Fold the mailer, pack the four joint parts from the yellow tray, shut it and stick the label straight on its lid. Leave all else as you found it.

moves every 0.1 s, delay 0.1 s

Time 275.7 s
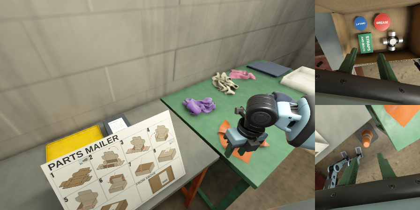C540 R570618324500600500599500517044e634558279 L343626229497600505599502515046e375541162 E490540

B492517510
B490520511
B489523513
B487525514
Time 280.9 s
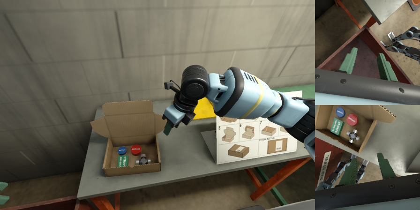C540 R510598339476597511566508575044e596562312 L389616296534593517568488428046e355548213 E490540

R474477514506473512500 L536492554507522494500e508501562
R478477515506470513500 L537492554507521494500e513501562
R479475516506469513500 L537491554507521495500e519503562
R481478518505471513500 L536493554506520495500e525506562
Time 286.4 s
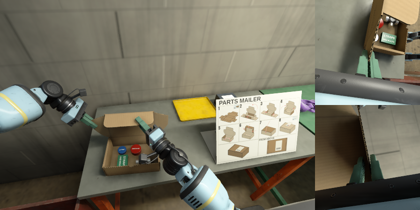C540 R479603356435481573503403477014e572625264 L432618360557582499509493401003e393559285 E490540

R504496497474500497500e539451562
R505495495473500496510e527449554 L500500498501500500500
R507490493472500496500e520449546 L500500498502500501500
R510487491471500496500e515452536 L500500498502500501500
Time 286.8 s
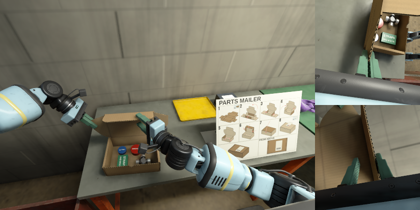C540 R481601354435510575500401513041e590605290 L432618359557582500509494401003e392559284 E490540

R512485489470500496500 L500500497502500501500
R515480489471500497500 L501500497502500501500
R520481491471499497500 L500501498502500500500
R528492499469500497500
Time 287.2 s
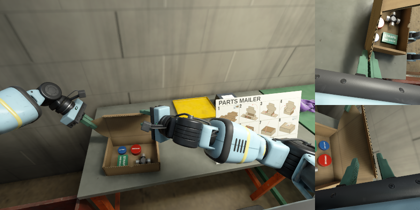C540 R486594350437543564495415553041e596587302 L432618359556583503509498400003e389558282 E490540

R534503507467501496500e514483502 L500500500
R540514514464501496503e506503496
R547523518458501496500e501505498
R545527522459501496500e494498504
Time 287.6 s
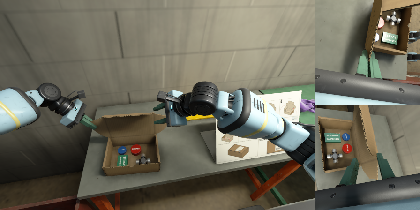C540 R501595352441572536492450586044e602579304 L432618358556583504509499400003e388559282 E490540

R533528525466500497500
R515530523476500498500
R494533516
R482532509
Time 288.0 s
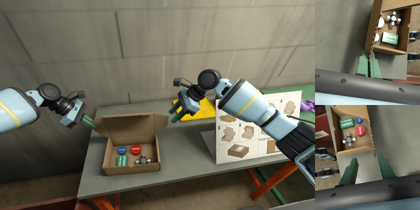C540 R515607361444583496491499600044e596578307 L432618359556583504509499400003e388559281 E490540

R482526503500501500500
R488517500500501500460
R495508500501500500460
R498502500501500500462
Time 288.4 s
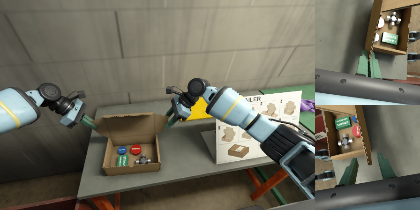C540 R509618364444583494492502600038e589582308 L433618359556583504509499400003e388558282 E490540

hold
hold
R500500499
hold
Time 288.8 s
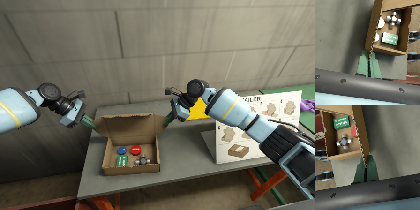C540 R508619364444583495492501600003e588583308 L432618359556583504509499400003e388559282 E490540

hold
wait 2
R500500496500508499500 L501500496500491501500e487494491
R499500492500518499500 L502500492500482501500e476490481
R498500488500525499500 L504500488500475501500e472487477
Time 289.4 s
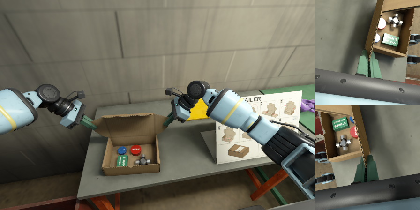C540 R508619363444583500500501600003e590583307 L433618357555583509518499402003e386558280 E490540

R497501486499528499500e514513486 L505500486499471501500e476482478
R495500486499528499500e504520485 L507500487499470500500e482479482
R494500489499525499500e493524486 L507500489499474500500
R493501491500523499500e487526487 L508501491499477500500
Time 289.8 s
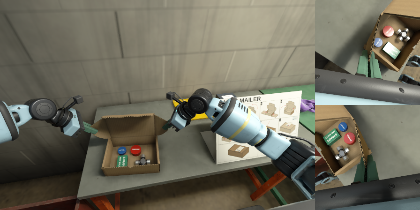C540 R507619357449583522540500592003e596589301 L434618353546583532557500418003e375550271 E490540

R493501492500522499500e484524489 L508501492499479500500
R493500492499522500500e484518493 L509501493499479500500e501490501
R492501493499521500500 L510501494498479500500e501501502
R491501494499521499500 L510501494498479500500e502511502
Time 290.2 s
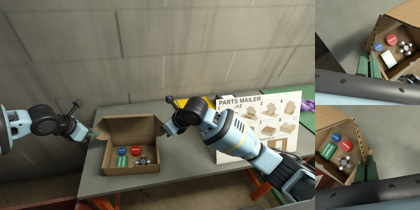C540 R505618354459583538568501573003e591599296 L437618349533583545581500441003e374543269 E490540

R490501493500521500500 L510501494499479500500e503518503
R489501493501524500500 L512502495500476500500e506526506
R486502492502530500500 L515503496502470500500e512538510
R484504491505532501500 L517504495504467500500e519538515
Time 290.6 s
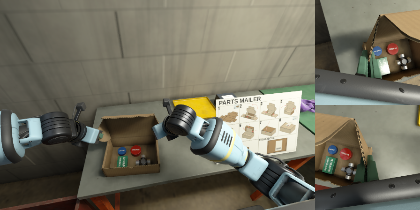C540 R502618351475583551590500544003e582603295 L442618347514583555597501474003e375550270 E490540

R484506489509531503500 L517506495508468499500e524532518
R487509488513526504500 L515509493513473498500e523529515
R491512487517517505500 L511511491518482499500e517529506
R494515487520509505500 L508514490521490500500e511530498
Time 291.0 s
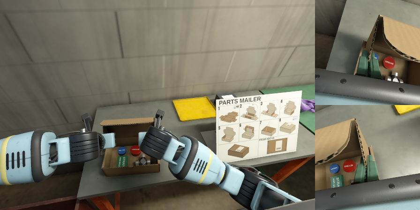C540 R497621347499572570600501501003e567610291 L447620343488572569598499519003e383565276 E490540

R497517487522503504500 L505516490522497501500e507530493
R499518487523499503500 L503518490523500503500e505530490
R500519489522496501500 L501518491521503504500e504527489
R500517491518494499500 L500516493518504505500e504520491
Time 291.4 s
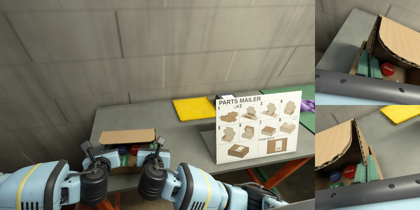C540 R497627342500543590600507497003e571616282 L449627339483543589597492522003e386578273 E490540

R501515493514493498500 L499513495514505507500
R500511495510494498518 L499510497509505506500
R499507496504496499500 L500505499504503504500
hold
